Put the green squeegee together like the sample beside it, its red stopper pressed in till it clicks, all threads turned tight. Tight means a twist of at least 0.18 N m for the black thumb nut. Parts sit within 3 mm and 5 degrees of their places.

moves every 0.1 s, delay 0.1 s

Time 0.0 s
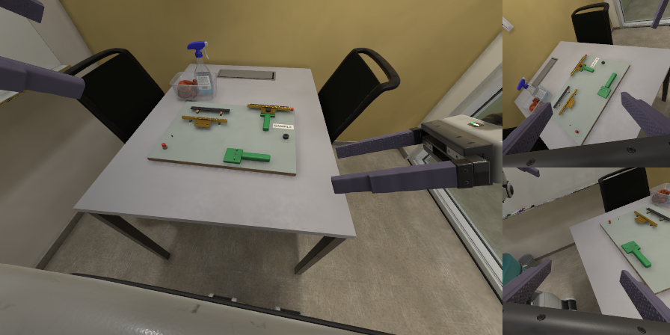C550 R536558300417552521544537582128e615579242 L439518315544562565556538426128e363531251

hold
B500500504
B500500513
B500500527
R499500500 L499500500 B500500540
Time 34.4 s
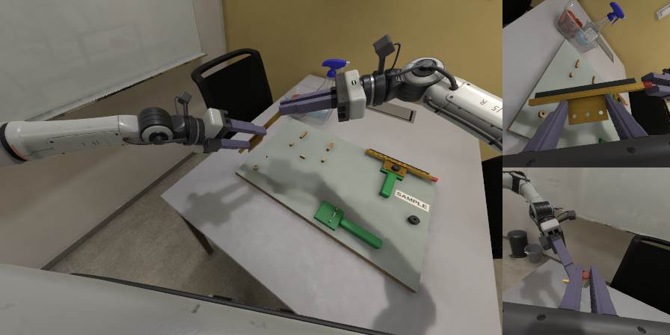C550 R518562352410536523524499597013e613545269 L504587352579547540556419485069e385543291

hold
R502498500500500500519
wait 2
R501499500
hold
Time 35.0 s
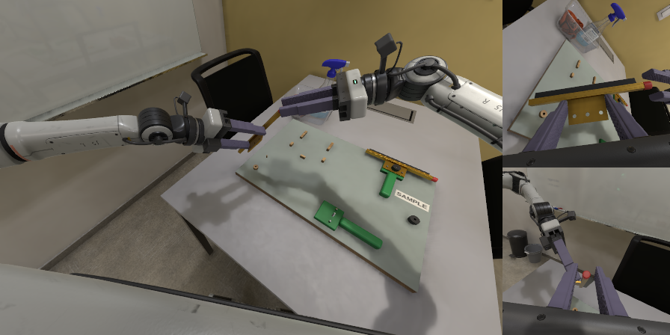C550 R519561352410536523524498597032e614545269 L503588352579547540556418486069e385543291

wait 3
R503496499
R506491497
R513490494499501499500 L499499502501500503500
R518494489498502497503 L496498504502501506500
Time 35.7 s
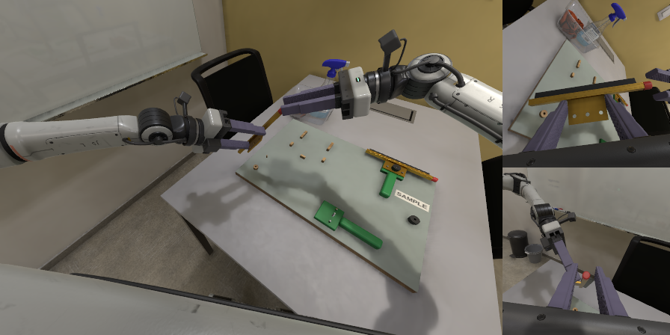C550 R520560351410536523524498597032e614544269 L503588352579547540556418486069e385544291

R524509480497504495500 L493496508504502510500
R527523472496506493505 L490495512505503513500
R529531469496506491500 L489493513505504515500
R529532468495506490503 L489493513505504516500
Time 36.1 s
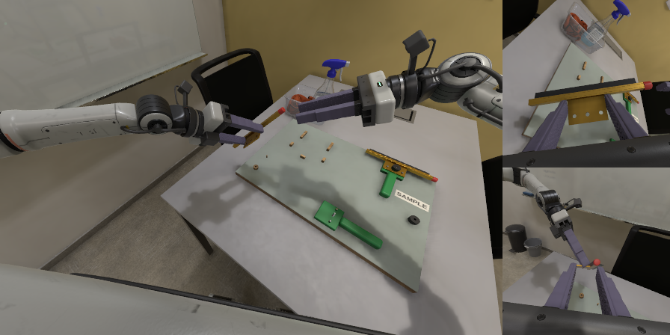C550 R530563343414543527530501595037e623541258 L500586355573555541566428480069e386540292

R529532468495506491500 L488493514506504516500
R529532468495506491500 L488493514506503516500
R529532468495506491500 L488493513506503516500
R529532468495507490504 L488493514506504515500
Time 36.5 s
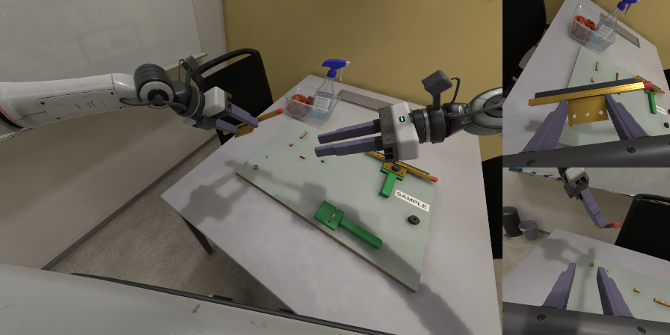C550 R542577329424557531540502592040e631540242 L495583361560568542580448470069e390533296

R529532468495507490500 L487493514506504515500e511483507
R529532468495506491503 L487493514506503516500
R530532468495506491500 L488492515506503516500
R530531468495506491500 L488492514506504516500
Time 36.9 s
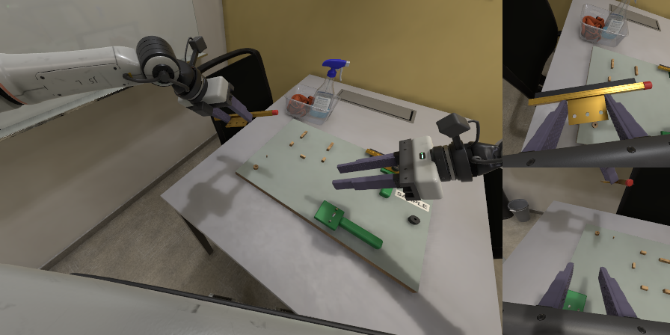C550 R555591315436569535549502587047e635538226 L490580367545577546588471462069e394526299

R529531468495506491500 L487492514506504515500
R527529470495506491503 L488492513505503514500
R521522477496505493500 L492494510504502511500
R514514485497503495500 L495496507503501507500
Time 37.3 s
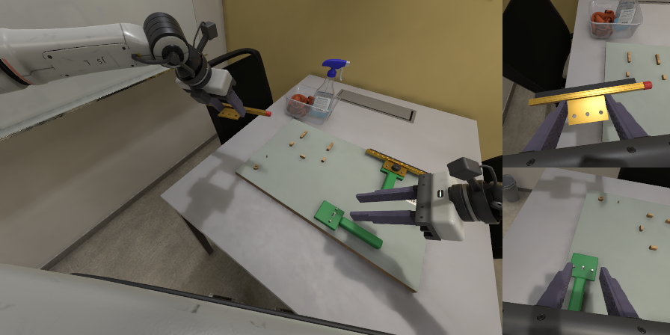C550 R568604301449579535558501582050e635536212 L485577373530581550589495455069e400521302

R507507493 L497499503502501504500
L499499501
L500499500500500500500
hold
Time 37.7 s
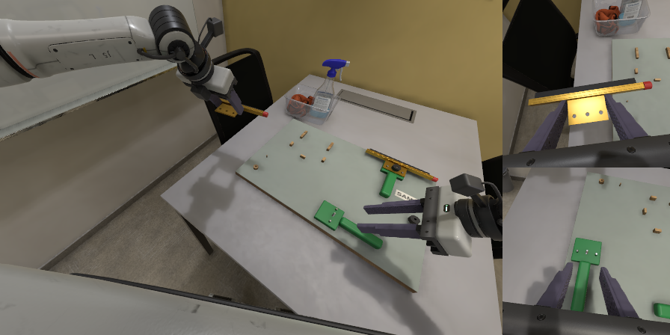C550 R572608297454582534560500580050e635535208 L483576375524582552589503454069e402520303

R499501500 L500500500
R499504500500501500500
R498510500500501500495
R496518501500502500500
